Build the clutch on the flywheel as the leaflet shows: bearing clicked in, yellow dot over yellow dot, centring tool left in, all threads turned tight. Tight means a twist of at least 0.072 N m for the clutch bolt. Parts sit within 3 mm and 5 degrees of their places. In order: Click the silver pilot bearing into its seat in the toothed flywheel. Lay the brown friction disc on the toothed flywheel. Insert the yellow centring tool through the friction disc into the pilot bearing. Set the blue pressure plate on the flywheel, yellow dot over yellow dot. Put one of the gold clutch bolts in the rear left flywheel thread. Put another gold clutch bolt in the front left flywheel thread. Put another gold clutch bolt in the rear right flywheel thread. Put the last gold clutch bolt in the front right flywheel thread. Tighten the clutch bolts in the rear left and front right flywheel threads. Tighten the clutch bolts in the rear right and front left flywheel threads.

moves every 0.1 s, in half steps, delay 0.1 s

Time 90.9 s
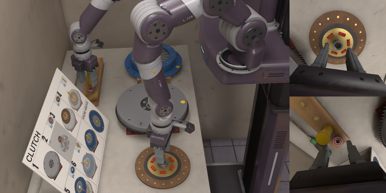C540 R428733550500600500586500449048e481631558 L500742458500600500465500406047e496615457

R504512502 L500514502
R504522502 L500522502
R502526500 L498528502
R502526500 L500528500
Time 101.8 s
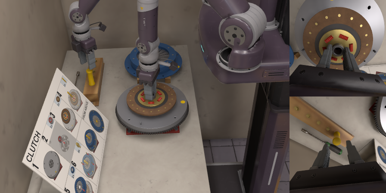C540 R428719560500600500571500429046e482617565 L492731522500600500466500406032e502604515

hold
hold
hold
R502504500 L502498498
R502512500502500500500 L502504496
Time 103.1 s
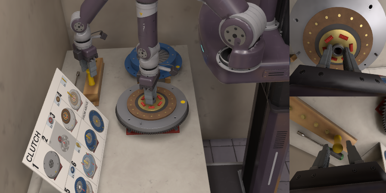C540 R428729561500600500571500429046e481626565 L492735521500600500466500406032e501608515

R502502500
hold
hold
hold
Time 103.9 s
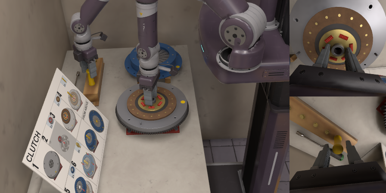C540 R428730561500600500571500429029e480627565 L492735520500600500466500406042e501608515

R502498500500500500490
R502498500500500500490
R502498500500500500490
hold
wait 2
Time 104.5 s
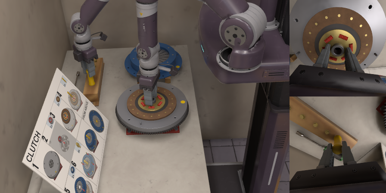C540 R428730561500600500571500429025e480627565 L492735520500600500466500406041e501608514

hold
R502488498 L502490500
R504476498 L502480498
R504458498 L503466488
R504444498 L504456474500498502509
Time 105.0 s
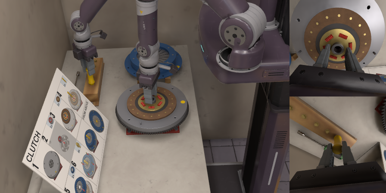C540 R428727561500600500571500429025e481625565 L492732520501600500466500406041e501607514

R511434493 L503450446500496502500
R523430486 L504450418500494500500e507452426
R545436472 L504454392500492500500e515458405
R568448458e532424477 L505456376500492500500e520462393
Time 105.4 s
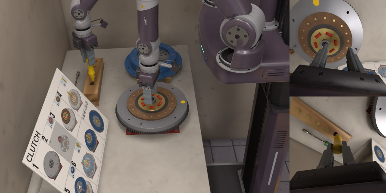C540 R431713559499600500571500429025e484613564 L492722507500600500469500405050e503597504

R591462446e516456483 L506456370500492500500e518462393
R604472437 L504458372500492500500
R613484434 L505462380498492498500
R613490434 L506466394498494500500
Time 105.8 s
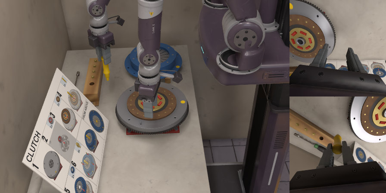C540 R450706546499600500571501429025e493597557 L492713480499600501475501403050e507588481

R612498436500500498500 L505476422498494500500
R612498436 L502484452
R608500440 L502492476
R600502445
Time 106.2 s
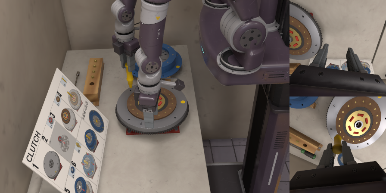C540 R473705531499600501571501429025e505588547 L492708465500600501478501402050e511584469

R583504453
R564506464
R540506478e505494472 L500498502e502500500
R521504490
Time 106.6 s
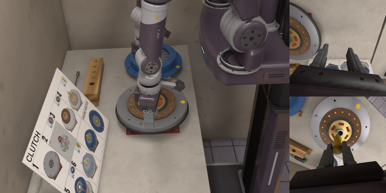C540 R489706521500600501571501429025e513586539 L492708465500600501478501402050e511584468

R510502497
hold
hold
hold
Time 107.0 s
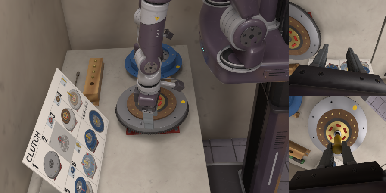C540 R490707520500600500571500429025e513585537 L492708465500600501478501402050e511584468

hold
hold
L502498502
L502498504
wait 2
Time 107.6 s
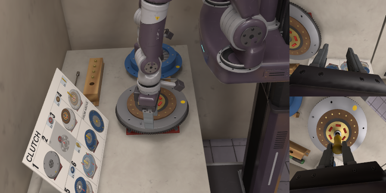C540 R491707520500600500571500429025e513585537 L492708465500600501478500402050e511584468

hold
R500500502
R500506502
R500508502
R500508502
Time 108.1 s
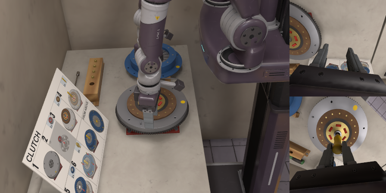C540 R490708520500600500571500429025e512586537 L492708465500600501478500402050e511584468

R500508502
R502510502
R502510502
R502510500
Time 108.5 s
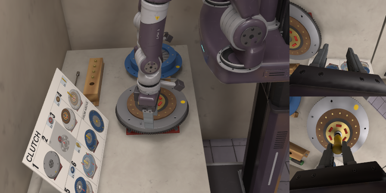C540 R490710521500600500571500429025e511588536 L492708465500600501478500402050e511584468

R502508500
R502508502
R502510502
R502510502
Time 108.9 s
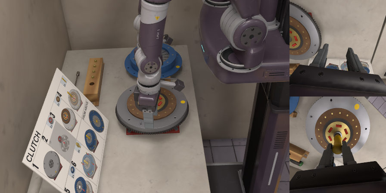C540 R490713520500600500571500429025e510590535 L492708465500600501478500402050e511584468

R502510502
R502508502
R502508502
R502510502
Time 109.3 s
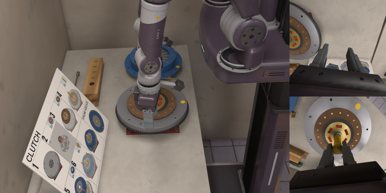C540 R490715520500600500571500429025e509592534 L492708465500600501478500402050e511584468

R502510502
R502508502
R502506502
R502506502
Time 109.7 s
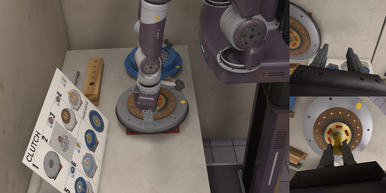C540 R490717520500600500571500429025e508594534 L492708465500600501478501402050e511584468

R502508502
R502508502
R502506502
R502506502
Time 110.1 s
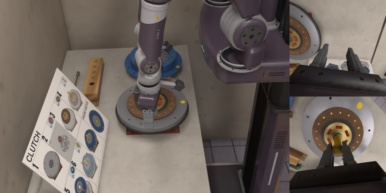C540 R490719521500600500571500429025e507595533 L492708465500600501478500402050e511584468

R502506502
hold
hold
hold
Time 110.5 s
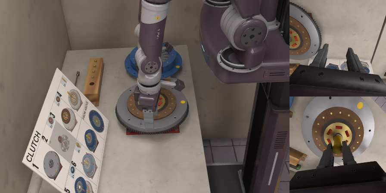C540 R490720520500600500571500429025e507596533 L492708465500600501478500402050e511584468

hold
R504502502500500500521
R504500502
R502496502
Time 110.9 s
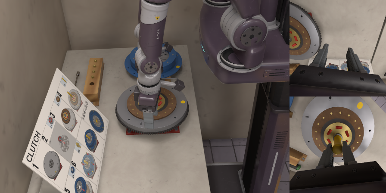C540 R490720521500600500571500429043e507596533 L492708465500600501478501402050e511584468

R502480502
R504466504
R503458514500506500500 L504498504
R501454530500514500504 L503498508
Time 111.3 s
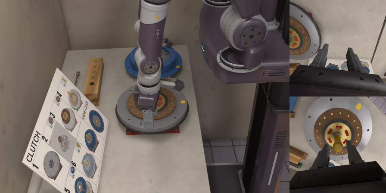C540 R490715521500600500570500429046e508593534 L492708465500600501478501402050e511584468

R503462558500526500500 L502498526
R502476587500538500500 L499498550
R502488611500550500500 L499498578
R503494625502556500500 L499498602
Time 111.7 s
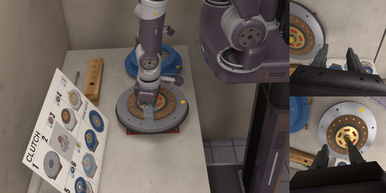C540 R490708535500600500552500415050e510585544 L492708473500600500478500402050e511583472

R504496631502560500500 L499500616
R504498631500560500500 L501500625
R504500629502558500500 L500500627
R504502627502554500500 L500498627
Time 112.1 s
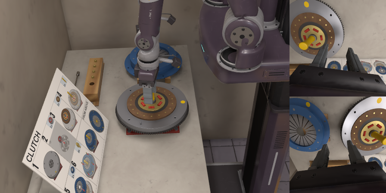C540 R491708563500600499511499401050e506582563 L492708497500600499478499402050e510584489

R505512623502544500500 L503500625
R507526619502534500500 L501500625
R510540613502520500500 L501504623
R510550607500508500500e495550594 L499512620
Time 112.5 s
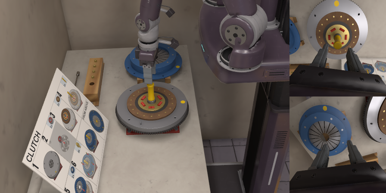C540 R493712590500600500481500402050e505585584 L492709524499600499478499402050e514586507

R510556605 L497524614
R511556603 L496532608
R513552594 L494540604
R513546582 L495548600
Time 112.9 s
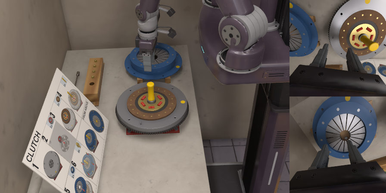C540 R495724612501600499479499402050e505596604 L491715548499600499478499402050e515595521

R509534559 L493550598
R507522535 L493550596
R504510516 L494546586
L495538574502500500500
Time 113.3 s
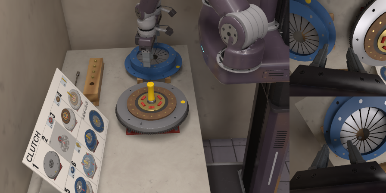C540 R497731624500600499479499402050e507604615 L490726570500600499478499402050e515611534

R500498498 L497526554
L497516532
L499506514
hold
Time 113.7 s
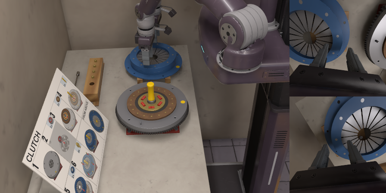C540 R497731624500600500479500402050e507605615 L489732580500600499478499402050e516623540

L502498500
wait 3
L500498496
R502496496 L501498494
hold
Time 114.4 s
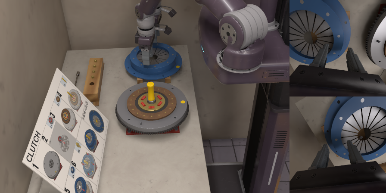C540 R497731624500600500479500402050e507605615 L489732580500600499478499402050e516624540

hold
hold
R502506498 L502506498
R504516500 L504514498
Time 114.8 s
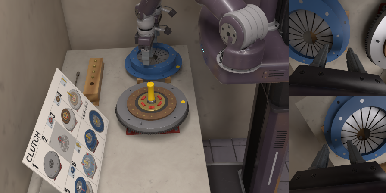C540 R497731624500600500479500402050e507605615 L489732580500600499478499402050e516624540

R506524503502502500500 L504524498
R508530503 L504530498502500498500
R506528501 L504530498
R504524498 L502524498
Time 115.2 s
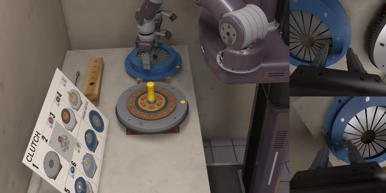C540 R498737625500600500478500402050e506610617 L489738580501600500478500402050e515628540

R502516498 L502516496
R502508498 L502508498
R502502498 L502504498
hold
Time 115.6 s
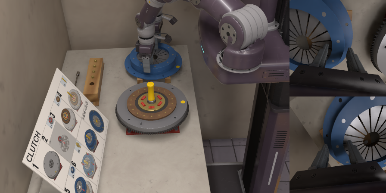C540 R498741625500600500478500402050e506614617 L489741580501600500478500402050e515632541

hold
hold
R502498498500500502460 L502498498500502500460
R502498498500500502460e511502493 L502498498500502500460
R502498498500500500460 L502498498500500502460
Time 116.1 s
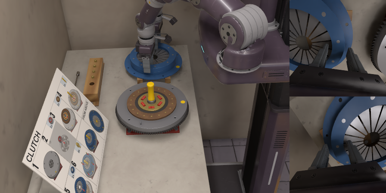C540 R498741624500600500478500402036e505614617 L489741580501600500478500403033e515632541

R500496500500500500472 L503498494500498502490
Re513504491 L503498494500496500490
Re515504491 L503498494500496500490
Re513504491
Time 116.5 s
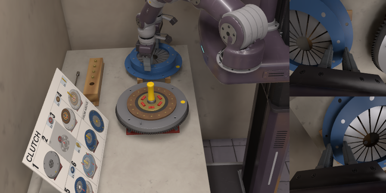C540 R498741624500600500478500402028e505614617 L490741580500600500476500403028e515632541

Re515504491
Re515504491
Re515504491
Re515504491
Re515504491
Re515504491
Re515504491
Re515504491
Re515504491
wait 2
R502494500 L503494494
R502488500 L503488494
R502478500 L503478494
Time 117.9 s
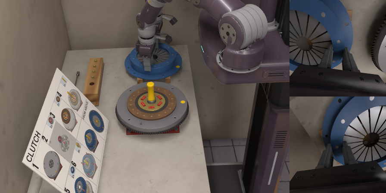C540 R498741624500600500478500402028e505614617 L490741580500600500476500403028e515632541

R500464498 L503464492
R501450488502500502500 L501450484500496500500
R500442480502498502500 L502442474500494500500
R497438466502496502500 L506428460500492498500
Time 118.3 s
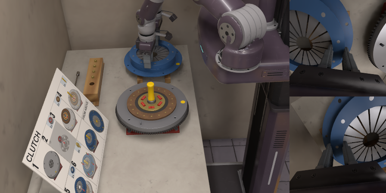C540 R498735623500600500480500402028e506609616 L490736579500600500477500403028e516626540

R494436453502494502500 L505424448500490498500
R493434441502492502500 L506426436500488500500
R492434433502490502500 L507428426502486500500
R493434427502490502500 L509426423500486498500
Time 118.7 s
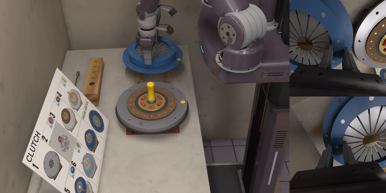C540 R496723612500600500485500401028e505598607 L491723567499600500484500401028e516611534

R493434427502490502500e525446426 L509426421500486498500e500454474
R493436427502490502500 L507430422500486498500
R493438425502488500500 L509432421500486500500
R491446421502488502500 L510440419500484500500
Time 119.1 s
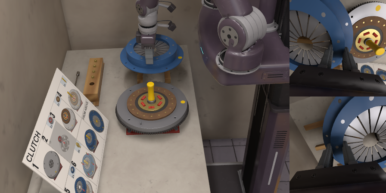C540 R493711595500600499494499400028e509587591 L492711550500600500492500400028e517596524

R490456417502488502500 L510452415500484498500
R490468413502486502500 L510464411502484498500
R488478409504486502500 L509474406500484500500
R489486405504486502500 L511484403500482500500
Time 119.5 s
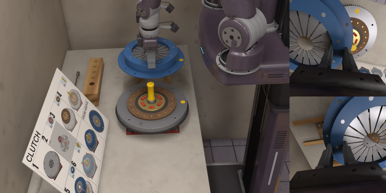C540 R490705576500600499504499400028e511580577 L494704532500600500502500400028e519585512

R489490403502484502500 L513488403500482498500
R491492403502486502500 L513490403500482498500
R490492409502486502500 L512490409498484498500
R491492423502488502500 L511488423498484498500
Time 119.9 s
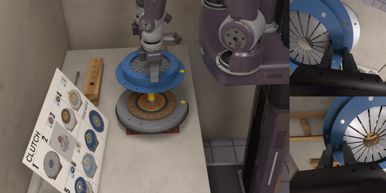C540 R487705555501600500515500401028e510581562 L495704511499600501513501401028e518581500

R494492439502490502500 L512490439498488498500
R498490460502494502500 L510490459500490498500
R498490476502496504500 L506488474
L505488488
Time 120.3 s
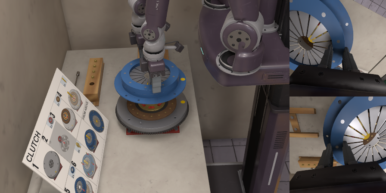C540 R485705542501600500521500402028e510583553 L497704499500600501520501402028e517580492

hold
R502490504
hold
R502490502502500502500
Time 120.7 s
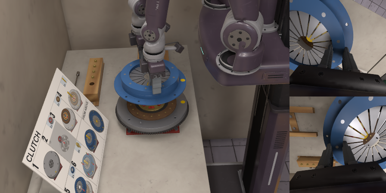C540 R485705542501600500522500402028e510583552 L497704499500600500520500402028e517580491

L504492498
R502494504504500502500 L504498500502498498500
R504504504506500501500 L504510500504498498500
R504514504506502501500 L504520500504498496500
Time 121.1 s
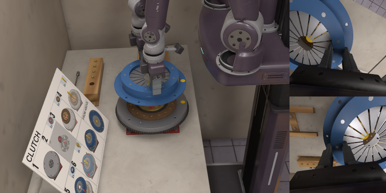C540 R485706542501600501522501402028e510583551 L497706499500600501520501402028e516581491

R504524504504502500500 L504528500504498498500
R502532504504500500500 L504534500
R502538504 L504540500502498498500
R502540504 L504540500
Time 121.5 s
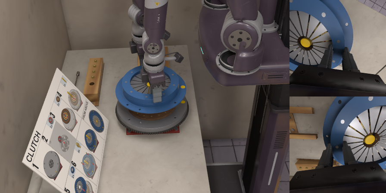C540 R485714542502600503521503402028e506589549 L497715499501600504520503402028e512588492

R502538504 L504536500
R502532504 L504530500
R502520504 L504518500
R502508502 L504506498
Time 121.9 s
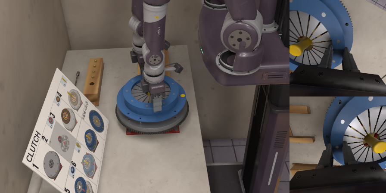C540 R485725542502600503521503402028e501598547 L497725499502600504520503402028e510598493

L504496498
hold
hold
hold
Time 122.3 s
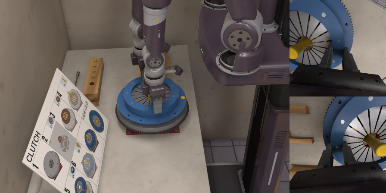C540 R485726542502600503521503402028e500601546 L497727499502600504520503402028e510601492

R500490504
R502492504 L504490500
R501494506502502502500 L504492502500500500500
R501496506 L504494502
R502496504 L504496500
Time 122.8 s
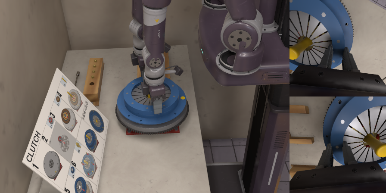C540 R486727542502600503521503402028e500601546 L497727499501600503520503402028e509601493

R502498502 L504498498
R500498502 L504498498
R502498504 L504498500
R500498504 L504496500
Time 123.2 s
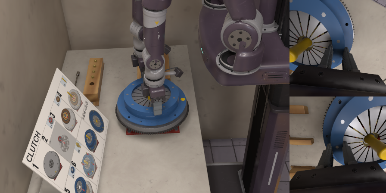C540 R486729542502600503521503402028e499603546 L497729499501600503520503402028e509603493

R500498504 L504496500
R500498504 L504498500502498500500
R500498502 L504498498
R500498502 L504496498
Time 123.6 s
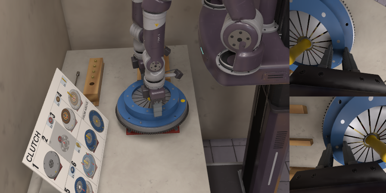C540 R486731542502600503521503402028e499605546 L497731499502600503520503402028e509605493

hold
L504498500
hold
hold
hold
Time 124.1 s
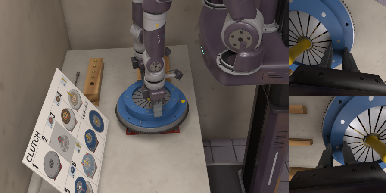C540 R486731542501600503521503402028e498605546 L497731499502600503520503402028e508605493

R500496502502500500518 L504506500502498500518
L504504500
R500492502 L502500500
R500482504 L502484500
